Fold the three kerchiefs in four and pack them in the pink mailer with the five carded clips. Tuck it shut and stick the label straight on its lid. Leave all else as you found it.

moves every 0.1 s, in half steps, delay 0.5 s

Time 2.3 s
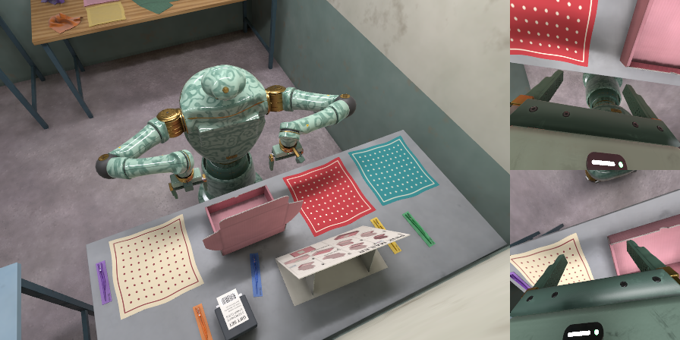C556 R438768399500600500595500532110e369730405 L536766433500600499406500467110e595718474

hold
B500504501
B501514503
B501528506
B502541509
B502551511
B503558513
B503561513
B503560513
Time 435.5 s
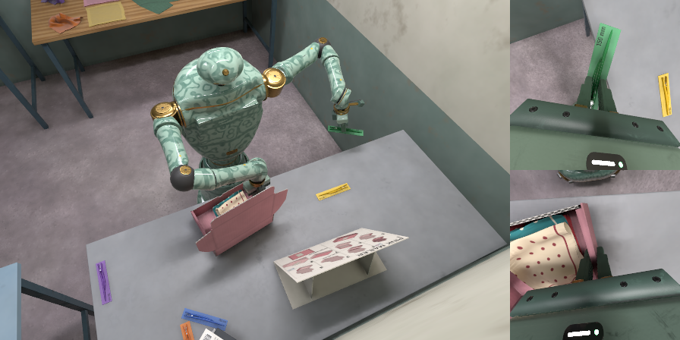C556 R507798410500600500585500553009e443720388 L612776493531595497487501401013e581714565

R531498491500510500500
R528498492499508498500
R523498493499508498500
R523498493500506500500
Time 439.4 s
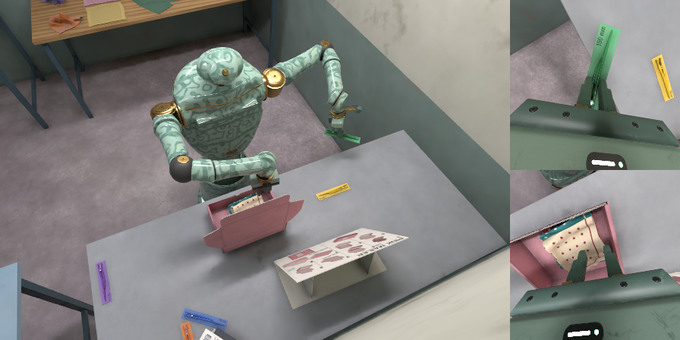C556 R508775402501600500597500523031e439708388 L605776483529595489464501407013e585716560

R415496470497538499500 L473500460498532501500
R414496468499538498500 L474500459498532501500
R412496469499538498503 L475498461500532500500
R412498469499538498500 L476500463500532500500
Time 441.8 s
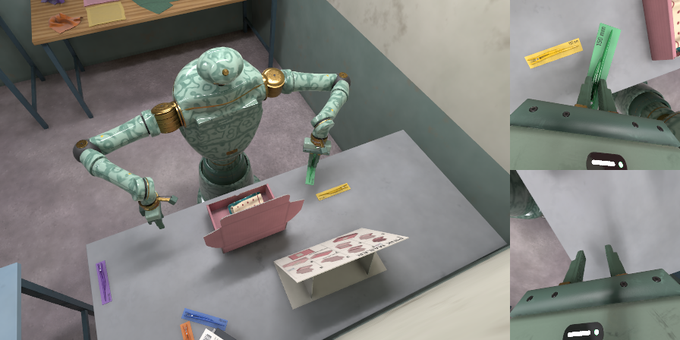C556 R410773368507599488524486404037e349721416 L567776438494595470402500518013e600729521

R439512469496538493500 L453498470498530501500
R440512466496536493500 L450498469498530501497
R440512466496536493500e496510513 L448500468500528500500
R436516463498536492500e500512509 L444500466500526500497
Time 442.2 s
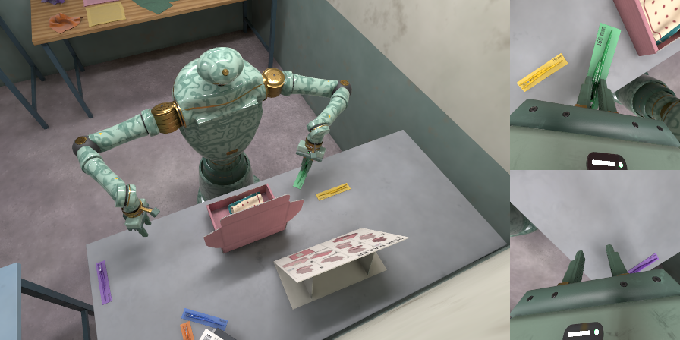C556 R395776361508598485493485401040e344725424 L557775431487595472409500542013e600731508

R434518460499536489500 L439500464500524500497
R432520456498536488500 L432500461498524501497
R431524454498536488500 L430502460498524501497
R434524451497534490500 L427502459500524500497
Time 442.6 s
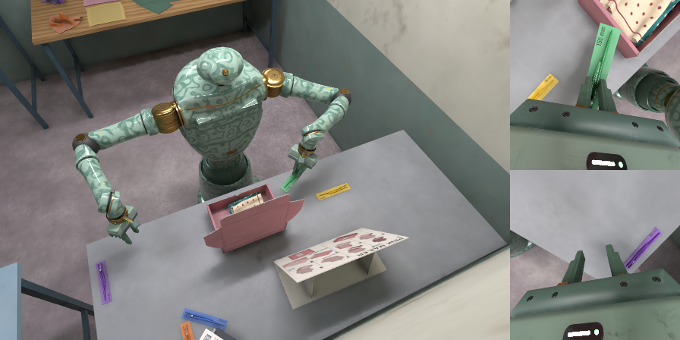C556 R382779354509598480466484407040e343726427 L547775424481595475420500561013e598733496

R437524452499534489500 L428502461500524500497
R440522454498536488500 L428504461500524500500
R447522458496536488500 L432504461498524501500
R456518462497536490500 L437504461498522501500
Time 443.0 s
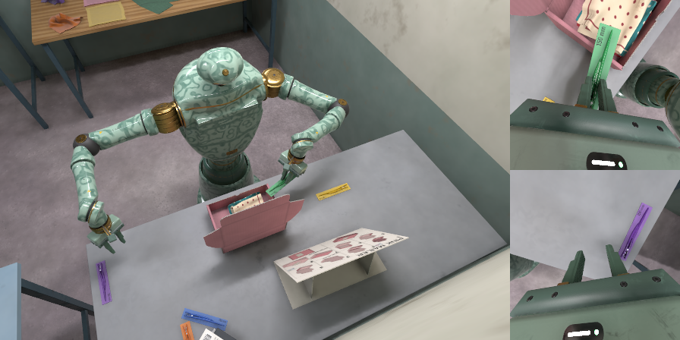C556 R368783345512597477442488419040e343727426 L533776416477595479433500574013e592735481

R464516469499534489500 L445506463498522501500
R476510481499532489500 L452506464498522501500
R487506489497528490500 L460508467498520501500
R493502495497518495500 L470514468
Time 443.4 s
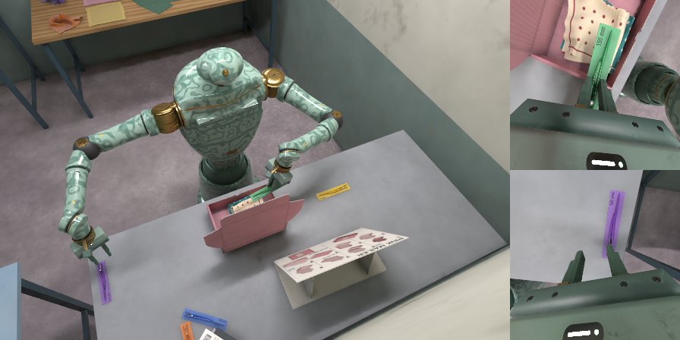C556 R355788336513595473423493437040e346725421 L518776407474595484447499585013e583736466

R497500499 L478520466
L484526465
R501498502500500500500 L488528468500500500497
R500498500 L493520481
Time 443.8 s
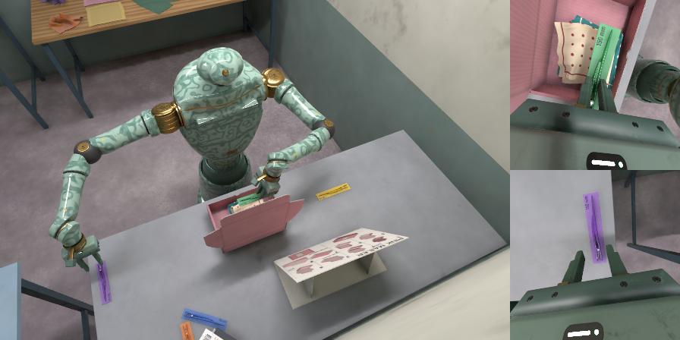C556 R350791331514594469410499457040e348725418 L508778400471595488461500592013e573738457

hold
hold
hold
hold
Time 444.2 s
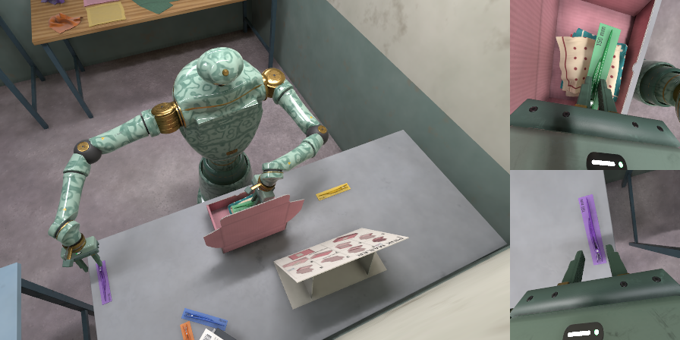C556 R349791331513594468409499459040e348725418 L504782393471595489462500592013e569740453

hold
hold
R501500502
L500498500
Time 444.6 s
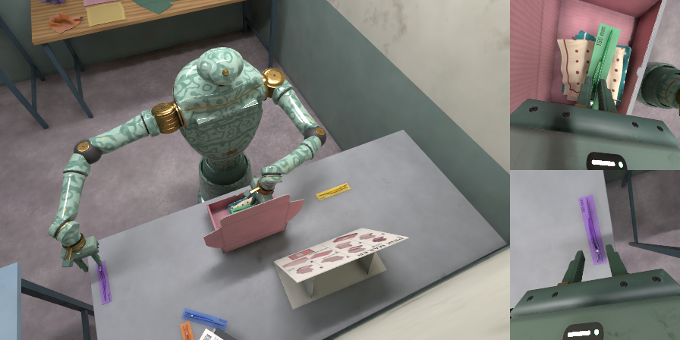C556 R349791331514594468409499459040e348725418 L503784392471595489462500592013e566742452

hold
R501500502
hold
R500500500
R501502497500500500497 L500502500
R505518488 L502520499
R510534479500500500497 L504538498
R512542476 L505546497
R511540478 L504542498
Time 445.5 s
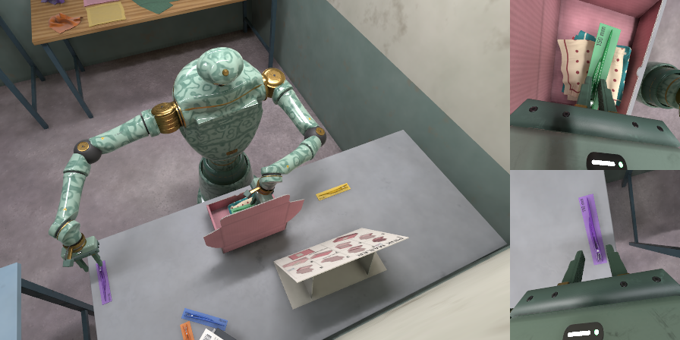C556 R349791331514594468409499459040e347725418 L503784392471595489462500592013e566741452

R508536485 L502538499500500500497
R505532488500500500497 L502534499
R503528494 L500530500
R503524494 L500526500
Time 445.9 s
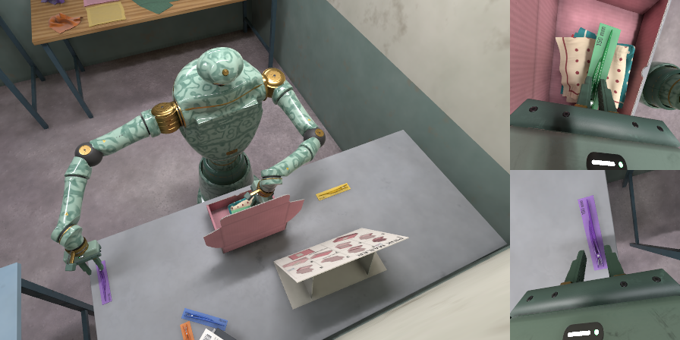C556 R351796328513594469409500460034e350725415 L504789391471595489462499592013e566744452

R503520496 L500524500
R503518496e511502487 L500520500
R500510500e507496492 L500510500
R500502500499500498500e503498496
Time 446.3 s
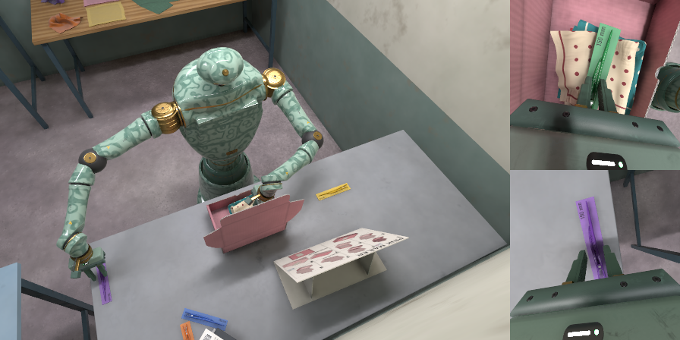C556 R352803325513594469409499459031e355726409 L504797391471595489462499593013e565749454

hold
L500500500
R500500500501500502497
R500500500500500500497
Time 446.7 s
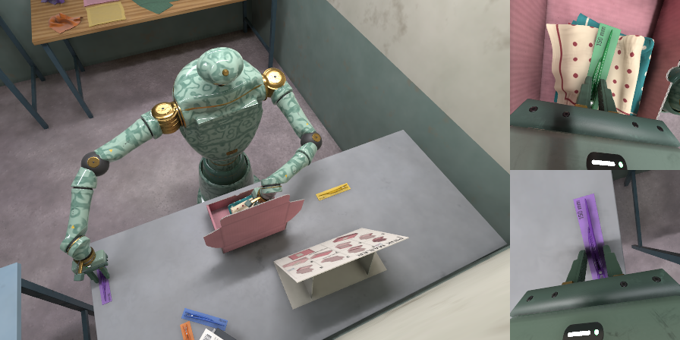C556 R352807324513594468409499460031e357727406 L504802391471595489462499593013e564752454

R500502500500500500497
R498500501500500500497
R498500501500500500497
R500500500500500500497
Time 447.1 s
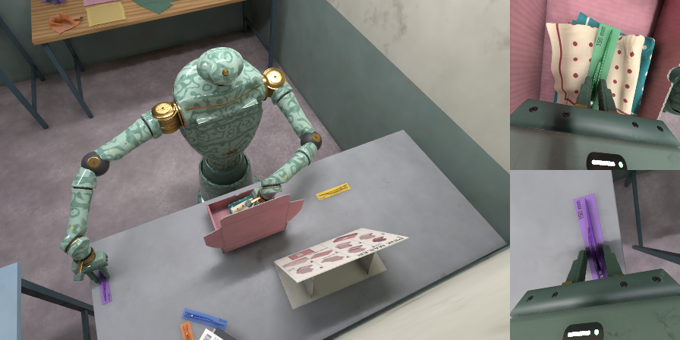C556 R353807324514594468409500460029e357727406 L504802391471595489462499593013e564752454

R500502500500500500497
R500502500500500500497
R500500500500500500497
R500500500500500500497
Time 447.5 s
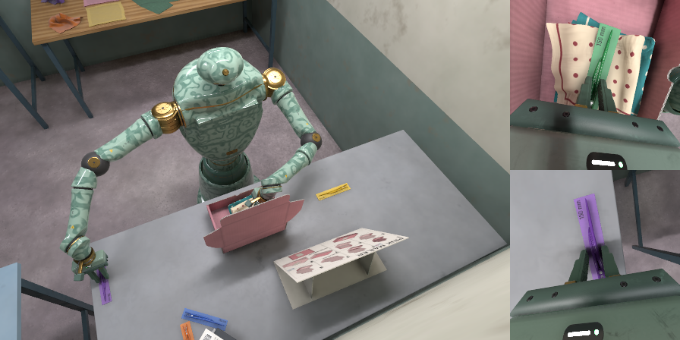C556 R352807324514594468409500460023e357727406 L504802391471595489462499593013e564752454

R500500500500500500497
R500500500500500500497
R500500500500500500497
hold
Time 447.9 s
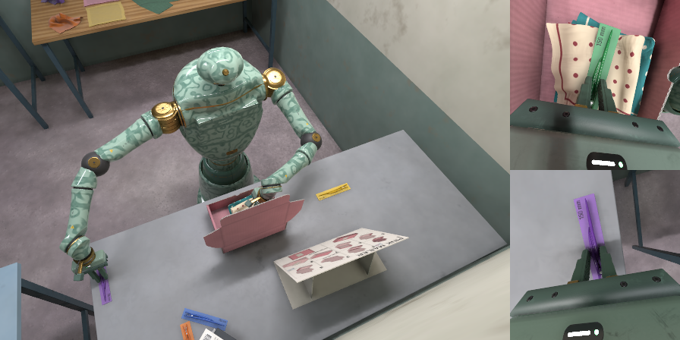C556 R352807324514594468409500460017e357727406 L504802391471595489462499593013e564752454

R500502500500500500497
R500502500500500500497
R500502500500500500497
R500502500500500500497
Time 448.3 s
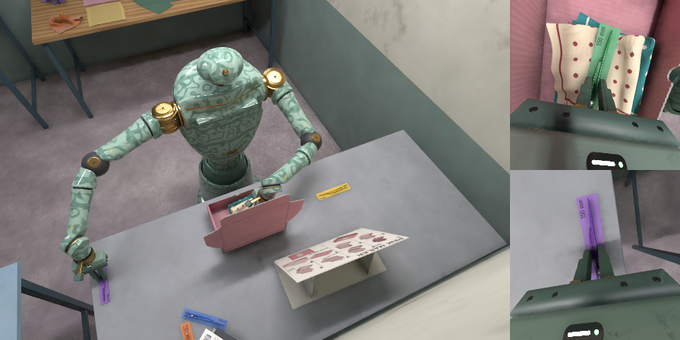C556 R352807324514594468409500460013e357727406 L504802391471595489462499593013e564752454

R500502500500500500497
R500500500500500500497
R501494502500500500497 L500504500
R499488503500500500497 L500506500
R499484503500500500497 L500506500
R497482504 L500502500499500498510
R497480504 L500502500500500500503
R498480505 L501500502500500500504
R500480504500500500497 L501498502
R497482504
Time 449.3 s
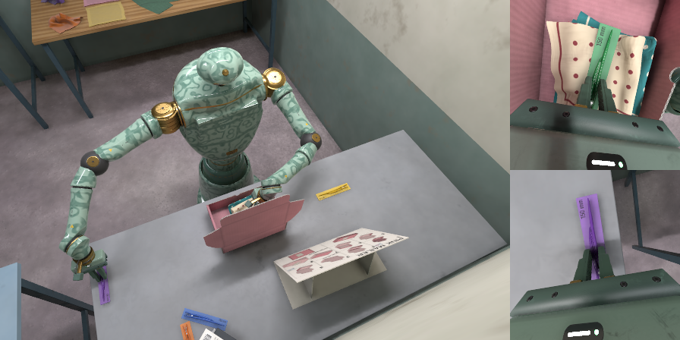C556 R352805324514594469409500460014e357726407 L504803391471595489462499593013e564753454

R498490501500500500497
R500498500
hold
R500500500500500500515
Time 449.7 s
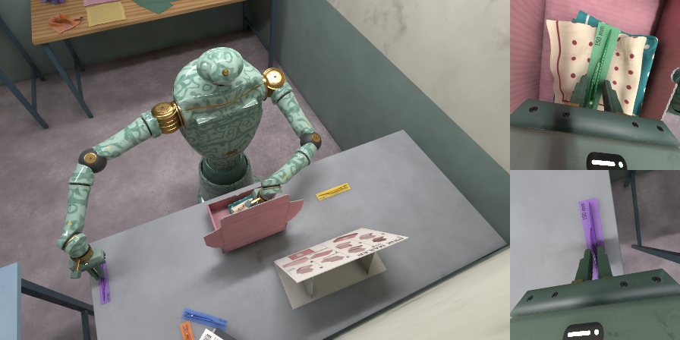C556 R352801325514594468409500460004e355725409 L505803391471595489462500593028e564753455

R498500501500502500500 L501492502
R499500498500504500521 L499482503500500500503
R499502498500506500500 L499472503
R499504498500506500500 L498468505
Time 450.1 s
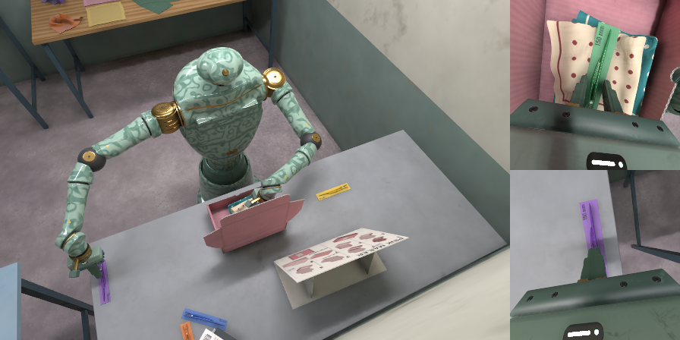C556 R352800325514594468409500460000e354725409 L505803391471595489462500593028e564753454

R499508498500504500500 L499464507
R500510500 L500464509
R502516499 L503460510
R501520497 L505458513
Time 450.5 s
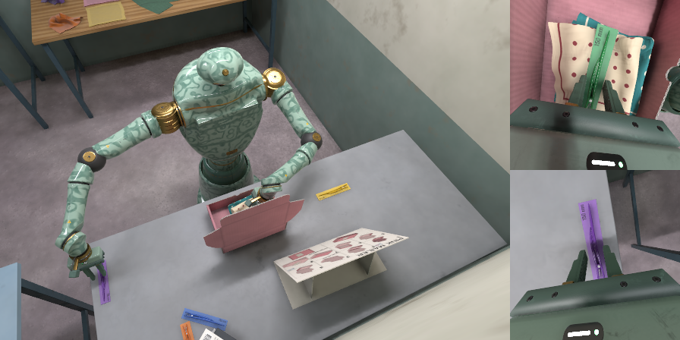C556 R352801325513594468408500462030e354725409 L504800391471595489462500593031e565751454

R501524497 L506456517
R503528496 L507454519
R502522499 L507464514
R500510500 L504482507
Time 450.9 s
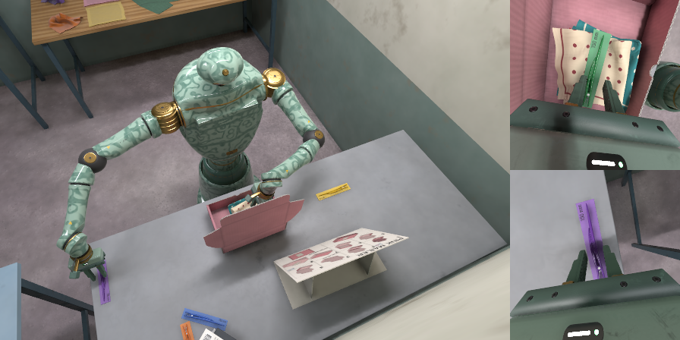C556 R352803324512594468407500464030e355725408 L504792393471595488462500592031e567746454

hold
hold
hold
hold
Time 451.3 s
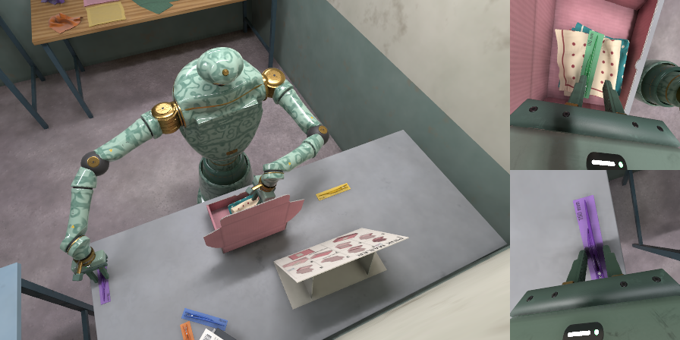C556 R352807324512594468407500464030e357727406 L506783396471595488462500592031e570741455

hold
L498502496
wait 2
R501508502502500499497
hold
R501510502503500501497
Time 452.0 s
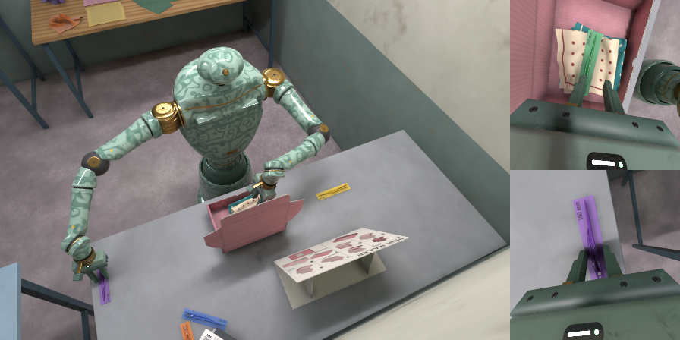C556 R352807324512594467407500464030e357727406 L506783396471595488462500592031e570741455

hold
R501508502500500500497
hold
R498508501502500499497
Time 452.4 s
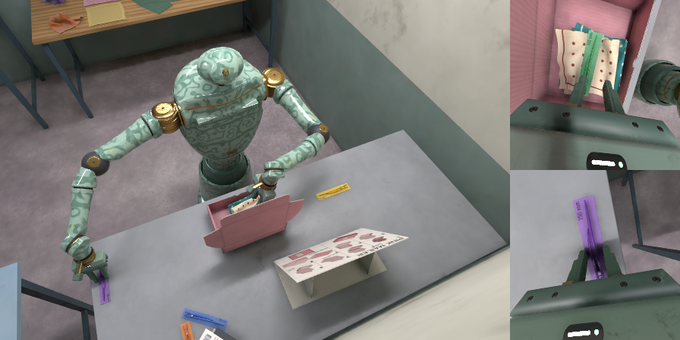C556 R352807324513594467407500464027e357727406 L506783396471595488462500592031e570741455

hold
R501508502501500502497
hold
R498510501500500500497
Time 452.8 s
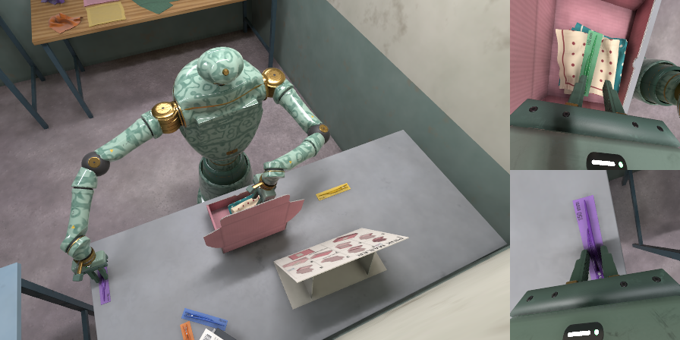C556 R352807324513594467407500464022e357727406 L506783396471595488462500592031e570741455

R498508501502500499500
R498508501502500499497
hold
R498508501501500502497
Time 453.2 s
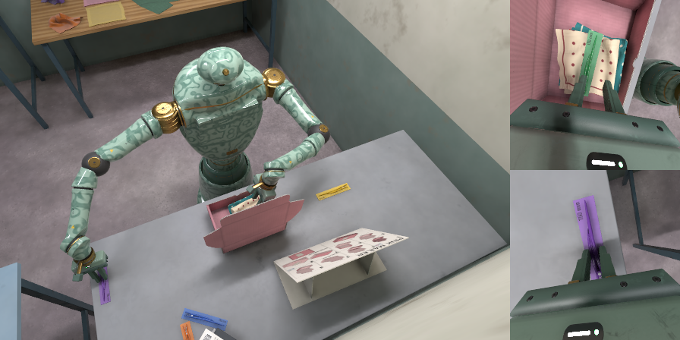C556 R352807324512594468407500464017e357727406 L506783396471595488462500592031e570741455

R496508502501500502500
R496508502500500500497
R496508502500500500497
R496508502501500502497
